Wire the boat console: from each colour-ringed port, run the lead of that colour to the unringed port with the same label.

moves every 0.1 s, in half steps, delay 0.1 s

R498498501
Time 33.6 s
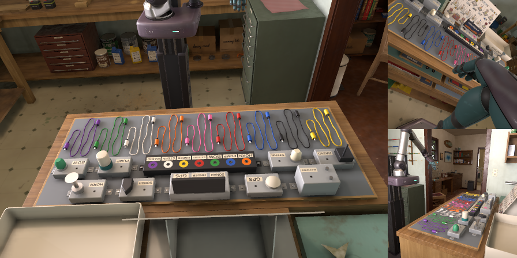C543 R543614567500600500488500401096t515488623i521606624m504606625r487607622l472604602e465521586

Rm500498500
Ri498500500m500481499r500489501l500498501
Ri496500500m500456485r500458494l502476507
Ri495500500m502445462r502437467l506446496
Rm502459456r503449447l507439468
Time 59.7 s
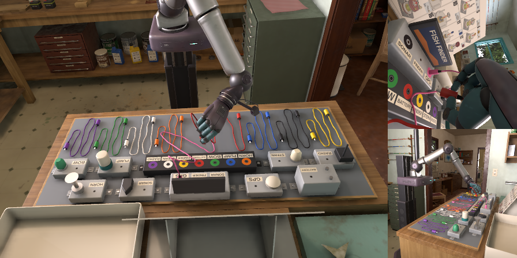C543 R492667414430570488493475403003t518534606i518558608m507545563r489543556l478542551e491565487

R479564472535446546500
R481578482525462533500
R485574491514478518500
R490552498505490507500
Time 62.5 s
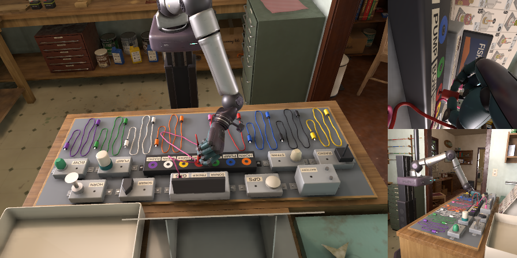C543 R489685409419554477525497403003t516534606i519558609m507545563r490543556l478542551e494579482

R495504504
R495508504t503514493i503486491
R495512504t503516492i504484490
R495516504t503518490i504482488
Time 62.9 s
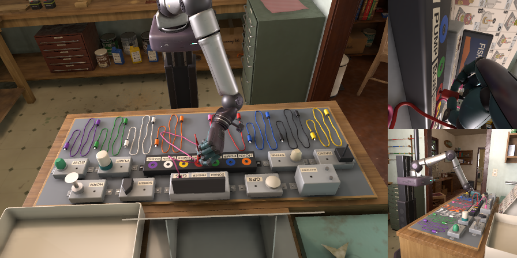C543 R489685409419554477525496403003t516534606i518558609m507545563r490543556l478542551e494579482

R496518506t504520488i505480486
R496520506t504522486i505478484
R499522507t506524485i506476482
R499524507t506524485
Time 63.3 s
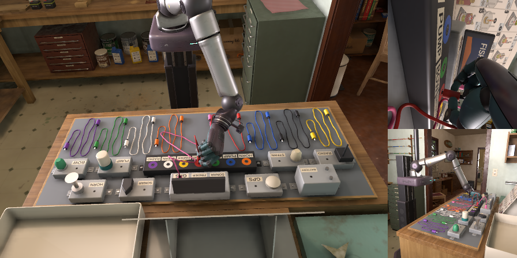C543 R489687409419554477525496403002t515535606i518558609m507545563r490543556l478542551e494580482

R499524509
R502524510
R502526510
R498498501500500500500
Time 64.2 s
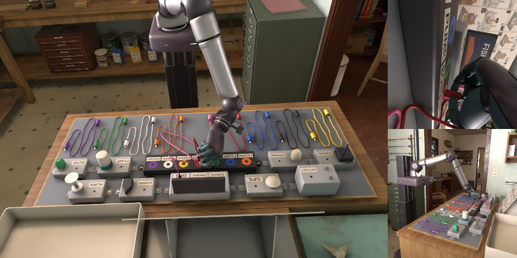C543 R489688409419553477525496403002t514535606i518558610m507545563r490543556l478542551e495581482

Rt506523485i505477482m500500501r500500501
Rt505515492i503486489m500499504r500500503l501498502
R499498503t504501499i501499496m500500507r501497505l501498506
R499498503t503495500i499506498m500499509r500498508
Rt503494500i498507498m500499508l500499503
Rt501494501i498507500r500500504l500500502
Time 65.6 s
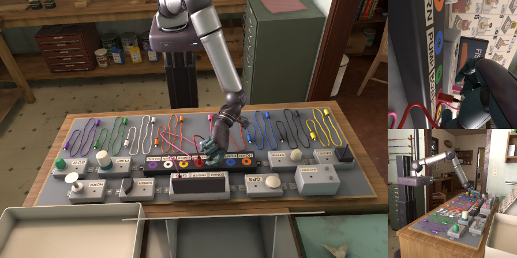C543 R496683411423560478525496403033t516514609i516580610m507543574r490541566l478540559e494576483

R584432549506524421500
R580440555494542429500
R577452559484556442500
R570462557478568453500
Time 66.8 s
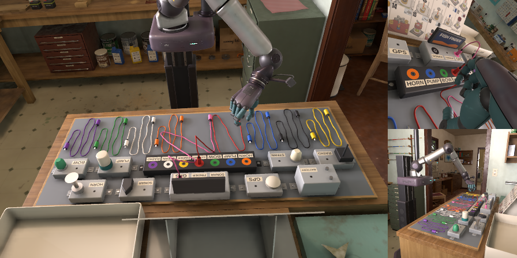C543 R531669434483597481431475432023t516520607i516573608m507543574r490541566l479539560e500564492

R536528543460570458500t499497500i500499500
R532538541462570455500t500502498i501492497m500500498r500500498l500500498
R529552538462566455500t500499500i500498500m499500500r500499500l500500499
R522572532463562455500t501503500l500500501
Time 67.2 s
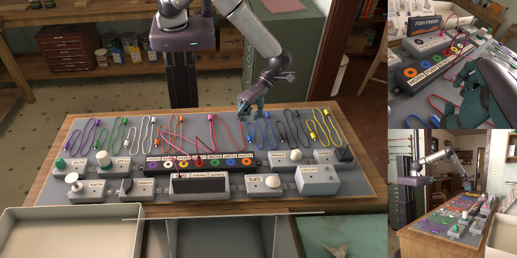C543 R537673441494593465406483469016t517525606i517567607m507543574r490540566l479539559e507569492

R518586527468552459500t500504499i500497499m500501500r500500501l500500501
R510586518477536471500t500501500i500501500m500500501
R505572511
R501544506494508492500t500499501m500500501
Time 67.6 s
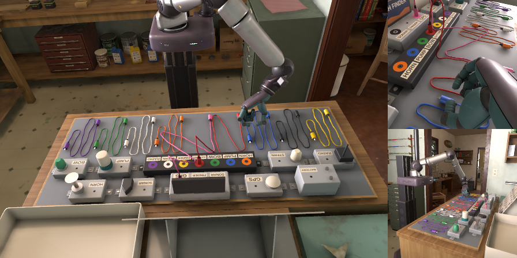C543 R541685444501586449400502501010t517529605i518563606m506544574r490540566l479539560e511578491

R499520503
hold
hold
hold
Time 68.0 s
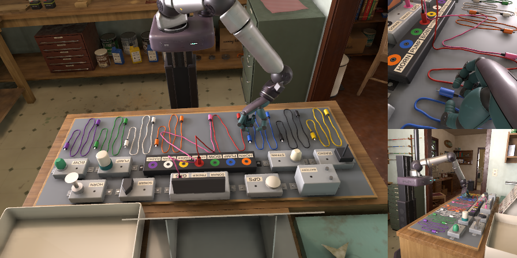C543 R542691445502584447400505504012t517528606i518566607m506544575r490540566l478539560e513582490

R487508495500496500500
R478518490502494499500
R476526489
R483530492500496500500
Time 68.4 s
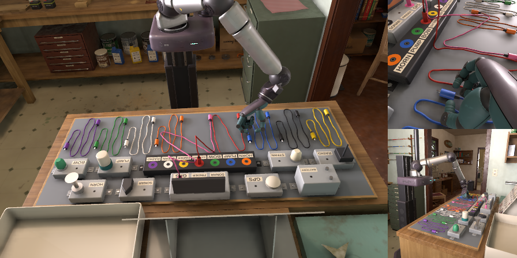C543 R540693443503585447400505503012t517528606i518566607m506544575r490540566l478539560e512582490

R492530497
R496528502
R499518503500500500500
R497510503
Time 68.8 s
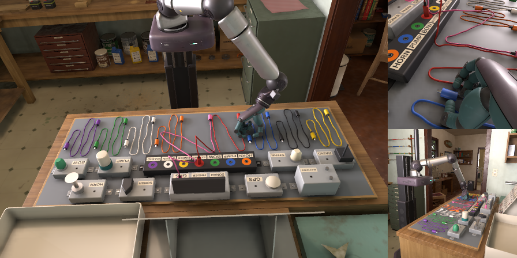C543 R539698443504585447400505501012t517528606i518566607m506544575r490540566l478539560e512585489

hold
Rt500505500i500496501
hold
Ri500495500
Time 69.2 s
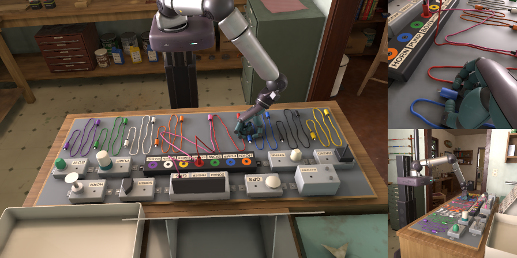C543 R539698443503585447400505501010t517530607i518565608m506544575r490540566l478539560e512586489

Ri501494500
Ri501494500
Rt500503500i501494500
Ri500499499
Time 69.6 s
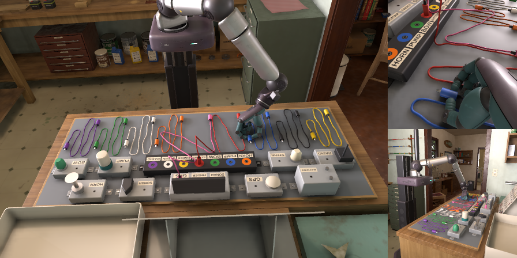C543 R539698443503585447400505501005t517532607i518559609m506544575r490540566l478539560e512586489

Rt501504498i501495497m500500499r500500499l500500499
Rt501510495i502490494m500500497r500500497l501500497
Rt501514492i502486492
Rm500500497r500500497l501501497
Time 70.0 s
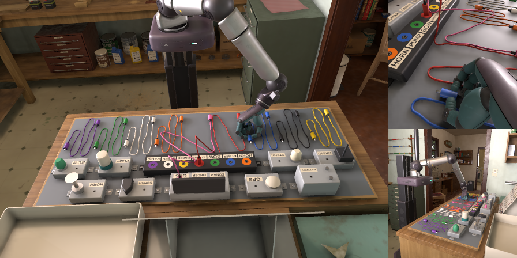C543 R538698443503585448400505501003t518533607i519557608m506544573r490540565l479539558e512586488

Ri501487492m500500497r500500497l501501497
Rm500500497
Ri499486492m500500497r500500497l500500498
hold
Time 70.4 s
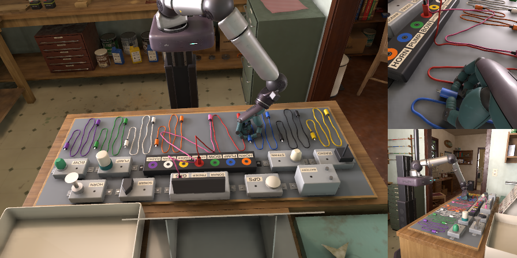C543 R538698442503585447400505501002t517533606i518557608m506544569r490540562l479540555e512586488

Rt502513493m500500497r500501497l500500498
hold
Rm500500497r500501497l500501498
hold
R498486501503498501500m500501498r500501498
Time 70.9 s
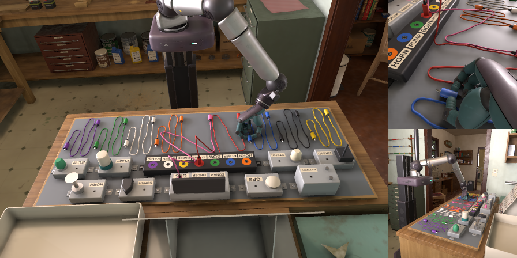C543 R538698443503585447400505501002t518534606i518557608m506544565r490541558l479540552e512586489

R497458497506496504500
R490432487517486514500
R484418477531472528500t501510495i502489494m500501499r500501499l500501499
R476418464543458540500t500506497i501492496
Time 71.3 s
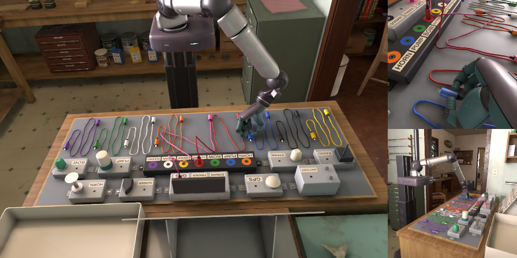C543 R538694442503587450400502499003t518533606i518557609m506545563r490542557l478541552e511583489

R475426456550452546500t501507497i502492496
R473434453553448549500t501508496i502490495
R472440449554446551500t501510495i502489494
R470444445555446553500t501511494i502488493
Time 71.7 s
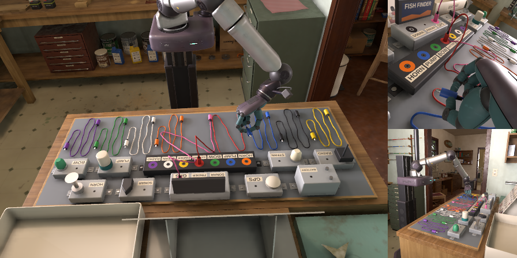C543 R534682436491596473405483474003t518533607i519557609m506546563r490543556l478542551e506578488

R469448443555446553500t501513493i503487492
R467452442555446553500t501514492i503486491
R466456441555444553500
R466462441553444553500
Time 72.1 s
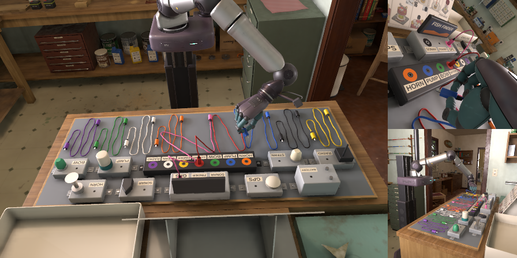C543 R529674428468595496424472441003t518533607i518557609m506545563r490543556l478542551e505579487

R465468439553444553500
R465478439551444554500
R464490441551444554500
R464514446549448553500
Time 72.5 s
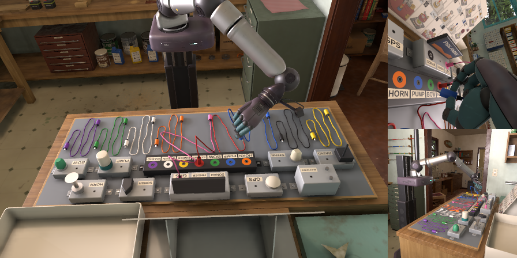C543 R523668419441580509455477414003t518533607i519557609m506545563r490543556l478542551e506582486

R465550454545450550500
R468572466535460542500
R476582480523474527500
R483566492
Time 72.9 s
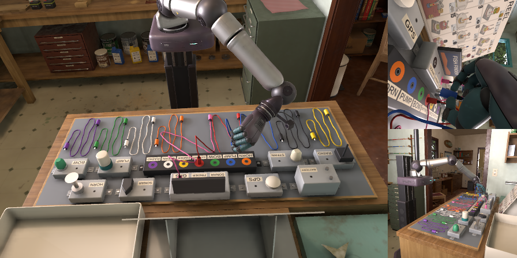C543 R517673410419558508485493401003t518533607i519557609m506545563r490543556l478542551e507592484

Rt501510495i502489494
R494516502t500506497i501492496
hold
hold
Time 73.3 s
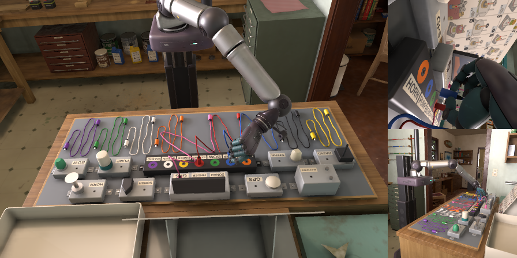C543 R515681409415553506490496401003t518533607i519557609m506545563r490543556l478542551e508599484

R499500503
hold
hold
R497504503
R497508503t501507496i502492495
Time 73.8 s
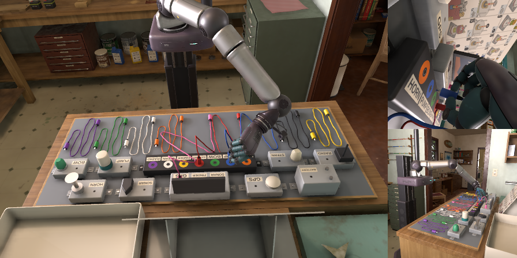C543 R515681409416553506490496401003t518533607i518557609m506545563r490543556l478542551e508599484

R497512503i502491495
R498512501t501508496
R499510503
R499508503
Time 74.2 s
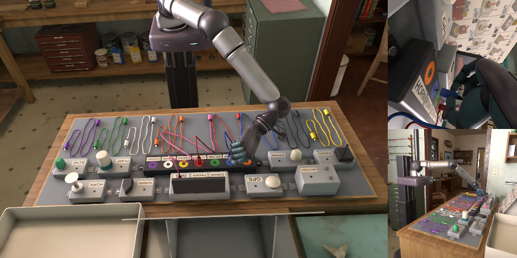C543 R515683409416553506490496401003t518533607i519557609m506545563r490543556l478542551e508600484

R499506503
R501506502
R503506503
R505504502t501510495i502489494
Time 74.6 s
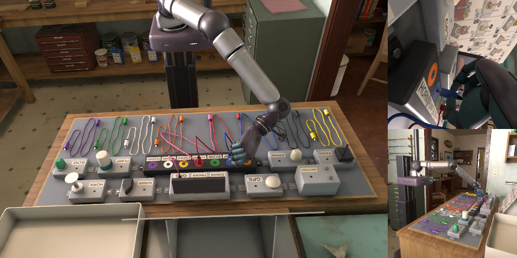C543 R515684409416553506490496401003t518533607i519557609m506545563r490543556l478542551e509602484

Rt502511494i502488493
R503504503t502513494i502487492
Rt502514492i501485490
Rt503514493
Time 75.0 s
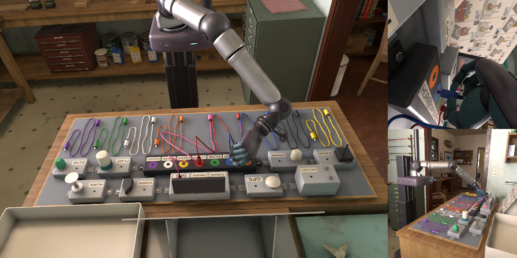C543 R516685409416553506490496401003t516534607i518557609m506545563r490543556l478542551e509603484

hold
hold
hold
hold
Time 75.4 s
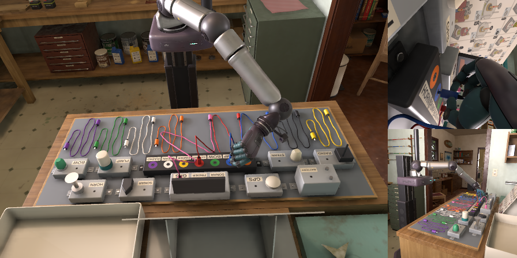C543 R516685409415553506490496401003t517534607i519557609m506545563r490543556l478542551e509603484

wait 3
Rt504517491i503483489
R498504505t505523485i505478483
R496506506t505524484i505477482
R494508507t505525484i506476482
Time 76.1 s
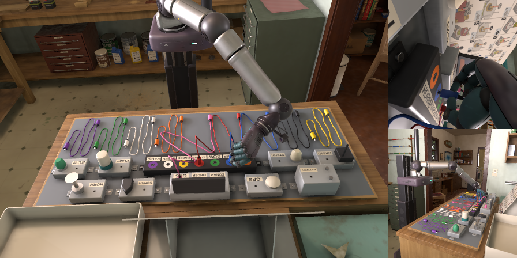C543 R516685409415553506491496401003t517534607i518557609m506545563r490543556l478542551e509603484

R496512506
R496514506
R496518506
R499520507
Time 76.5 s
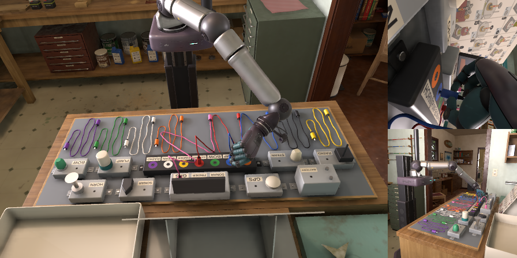C543 R516685409416553506490496401003t517534607i518558609m506545563r490543556l478542551e509603484

R499522507
R501524506
R501522506
R501522508
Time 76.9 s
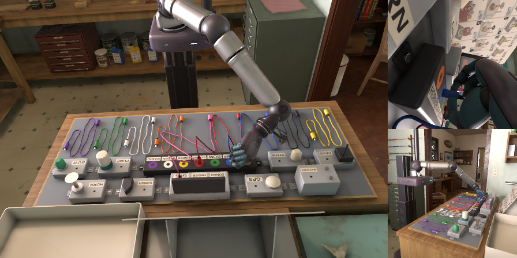C543 R516687409416553506490495401002t516534606i518558610m506545563r490543556l478542551e510605484

R501526508
R498498501500500500500
hold
hold
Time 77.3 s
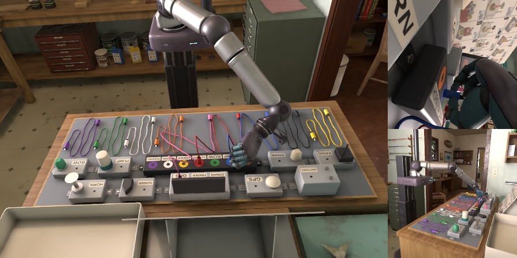C543 R516687409416553506490495401002t514535606i518558610m506545563r490543556l478542551e510606484

hold
hold
hold
Rt504517490i504483488
R501494502t501504498i501495498
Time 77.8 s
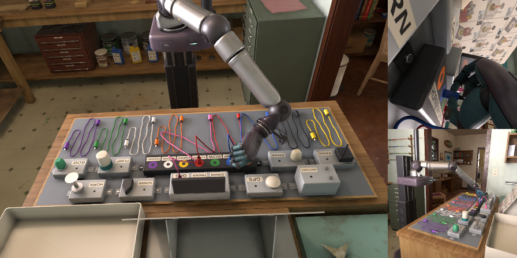C543 R516687409415553506490495401002t515534607i518557610m506545563r490543556l478542551e510605484

R518482501498500496500t500498500i500501500
R538462501499500487500t500496501i500504500
R548436506496500465500t500494501i499509499m500500501r500500501l500500501
R540416511493502442500t500484500i498519498m500499505r500500503l500498504
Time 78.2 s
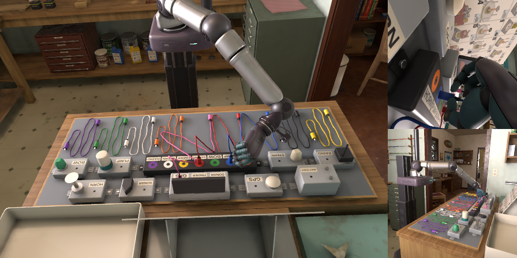C543 R520684409417556505490495401006t515532607i518560610m506545563r490543556l478542551e510604485

R506406524486508426500t499484503i497520501m500498507r500499504l500499503
R470406537479518420500t500487501i498513501m500498508r500498507l501498505
R428416555470534430500t500494501m500500506r500499504l501500503
R396426568463550444500m500500504r499501503l500500503
